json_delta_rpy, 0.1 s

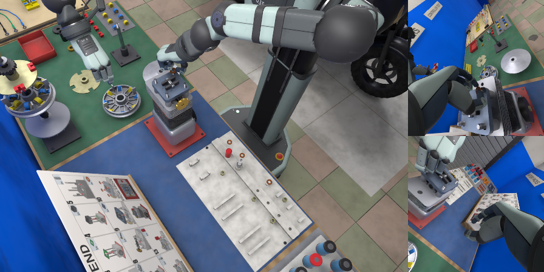R 614 -78 295, -1 0 -100, 0 100 0, 11, tips 13 23 105, 13 56 106, 5 37 63, -8 33 56. L 446 -30 254, 1 0 -100, -50 87 -1, 6, tips 15 -25 90, 16 -50 91, 5 -38 54, -8 -35 48. Base. Camera 723 452 880, -31 -37 -88, -80 59 4

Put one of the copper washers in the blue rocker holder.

{"right": {"position": {"x": 0.1, "y": -0.4, "z": -0.1}}, "left": {"grip": 0.00}}
